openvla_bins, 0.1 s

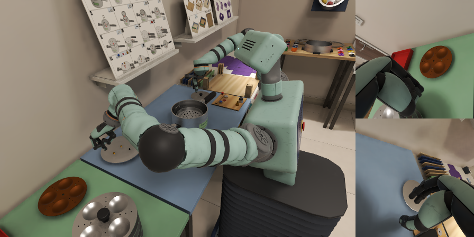R 106 -173 1206, 6 83 55, -10 -55 83, 34, tips 13 18 104, 20 64 105, 5 65 105. L -251 103 708, 5 83 56, 94 -23 25, 0, tips 18 -37 68, 15 -40 104, 5 -37 63. Base. Camera 685, -5 -83 -56

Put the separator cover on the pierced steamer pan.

133 122 146 128 128 128 121 128 128 128 128 128 128 128 128 128 128 128 128 128 128 128 0 128 128 128 128 128 128 128 128 128 128 128 128
